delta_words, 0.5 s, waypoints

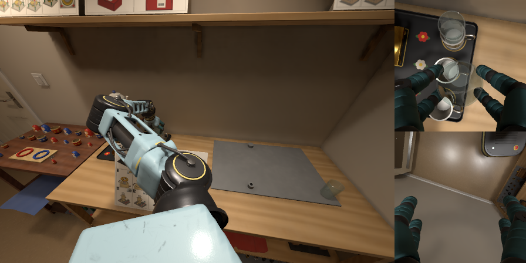R 372 247 -498, 0 100 0, -21 0 98, 112, tips 19 -66 131, 19 66 131, -19 66 131, -19 -66 131. L -261 487 688, 0 93 38, 100 0 1, 42, tips 18 29 130, 19 -30 131, -19 -28 131, -19 28 131. Base. Head 78 36. Camera 1456, 0 59 81, 100 0 0

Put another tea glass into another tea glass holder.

R right 0 tipaway 0 L left 37 down 19 away 7 ccw 1 close 15t500487497i501524492m501521494r501479494 B500500500
